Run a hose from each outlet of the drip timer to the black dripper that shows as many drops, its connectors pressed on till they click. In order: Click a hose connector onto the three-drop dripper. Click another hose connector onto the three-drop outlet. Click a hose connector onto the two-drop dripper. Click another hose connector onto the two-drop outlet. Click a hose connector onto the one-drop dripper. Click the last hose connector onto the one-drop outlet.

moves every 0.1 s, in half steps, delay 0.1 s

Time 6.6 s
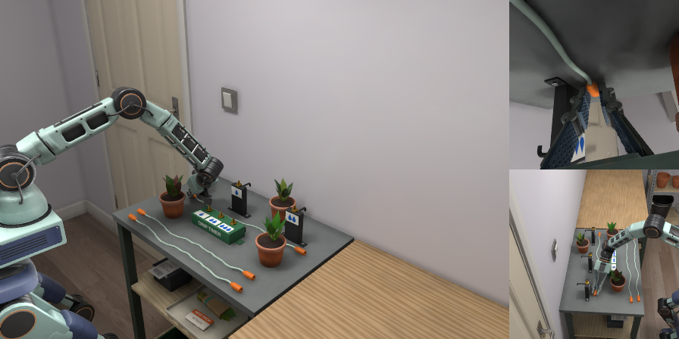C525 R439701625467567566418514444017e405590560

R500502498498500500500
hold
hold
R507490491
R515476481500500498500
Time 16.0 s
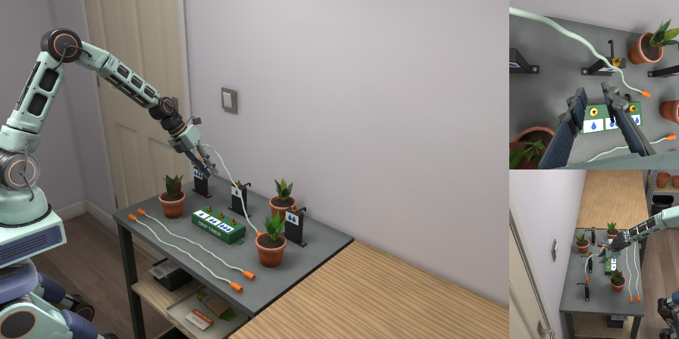C525 R462665594551586506580455460029e370550554

R562524442474474504500
R562528442475474506500
R558530444477474506500
R558534442477474506500
R556538445477474508500
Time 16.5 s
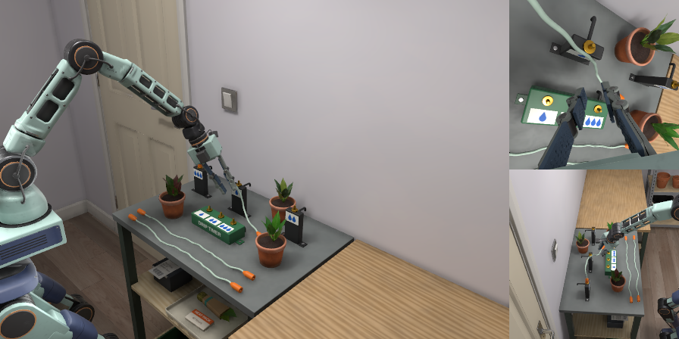C525 R477671579546589498588454488029e383555550

R556540447477474508500
R554542445479474507500
R550546446479474507500
R550550446477472508500
R545548451479474507500
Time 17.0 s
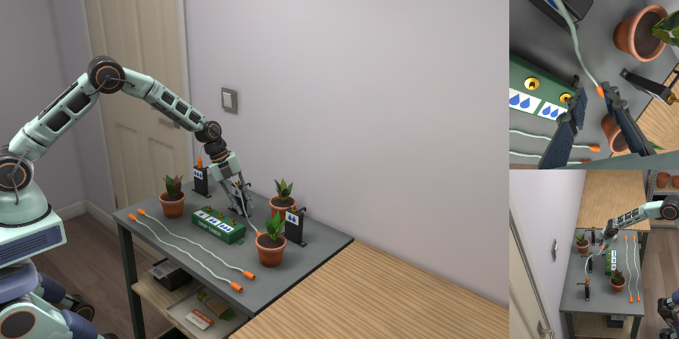C525 R493684563540591488590464523029e401570543

R536540460483478507500
R526532470485482506500
R516520483489486506500
R507512493494492503500
R501504496498496500500
